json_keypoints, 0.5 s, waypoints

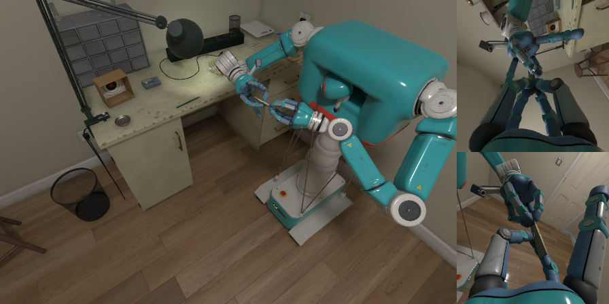R 422 -90 1017, 0 97 -24, 96 -6 -28, 0, tips 0 -9 118, 94 0 110, 0 1 119, -95 0 110. L 407 -54 1026, 48 -88 3, -36 -23 -90, 3, tips 0 8 122, 5 0 122, 0 -8 122, -4 0 123. Camera 881 372 1540, -37 -52 -77, -82 57 1
{"right": {"points": [422.2, -206.7, 1045.3, 412.0, -89.4, 1019.7, 431.2, -90.7, 1014.2], "thumb": [0.0, -9.1, 117.8], "index": [94.4, 0.0, 110.1], "middle": [0.0, 1.2, 118.9], "ring": [-94.8, 0.0, 109.9]}, "left": {"points": [349.3, 50.9, 1022.1, 402.9, -56.8, 1015.0, 411.3, -51.5, 1036.1], "thumb": [0.0, 8.3, 122.3], "index": [5.2, 0.0, 122.0], "middle": [0.0, -8.3, 122.5], "ring": [-4.4, 0.0, 122.8]}}

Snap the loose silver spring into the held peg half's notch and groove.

{"right": {"points": [421.1, -208.6, 1044.9, 410.9, -91.3, 1019.7, 430.0, -92.5, 1014.2], "thumb": [0.0, -4.7, 117.6], "index": [84.0, 0.0, 117.7], "middle": [0.0, -5.4, 115.1], "ring": [-84.2, 0.0, 117.6]}, "left": {"points": [350.6, 51.3, 1021.6, 404.3, -56.3, 1016.1, 411.4, -51.8, 1034.3], "thumb": [-1.0, -17.3, 102.3], "index": [-25.0, -2.0, 95.9], "middle": [-1.0, 28.2, 87.4], "ring": [29.1, -2.0, 89.7]}}
